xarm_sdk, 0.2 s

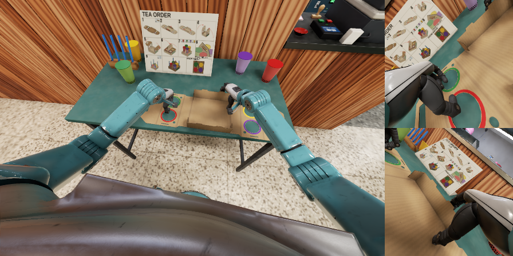R 644 -64 33, 30 15 -94, 84 43 34, 83, tips 15 -2 124, 21 96 125, 4 96 125. L 551 211 17, 0 0 -100, -100 -3 0, 24, tips 17 -20 106, 16 -74 108, 7 -43 74. Base. Camera 146 13 532, 50 10 -86, 20 -98 0
right.set_servo_cartesian([644.5, -63.6, 32.9, 160.3, 0.1, 117.3])
right.set_gripper_position(738)
right.move_thumb(15.2, -2.3, 124.5)
right.move_index(20.9, 96.0, 125.4)
right.move_middle(3.8, 96.0, 125.3)
left.set_servo_cartesian([551.5, 210.8, 16.6, -180.0, -0.1, -88.2])
left.set_gripper_position(211)
left.move_thumb(16.6, -19.8, 106.2)
left.move_index(16.4, -73.9, 107.8)
left.move_middle(6.7, -43.4, 74.4)
base.move(0.0, 0.0, 0.0)

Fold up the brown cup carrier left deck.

right.set_servo_cartesian([644.2, -63.7, 26.9, 159.9, 0.1, 117.2])
right.set_gripper_position(739)
right.move_thumb(17.1, -2.4, 124.7)
right.move_index(20.8, 95.4, 125.4)
right.move_middle(3.9, 96.2, 125.3)
left.set_servo_cartesian([551.7, 209.8, -2.4, -180.0, -0.1, -88.3])
left.set_gripper_position(214)
left.move_thumb(16.1, -19.4, 107.0)
left.move_index(16.2, -74.0, 107.8)
left.move_middle(6.7, -43.5, 74.5)
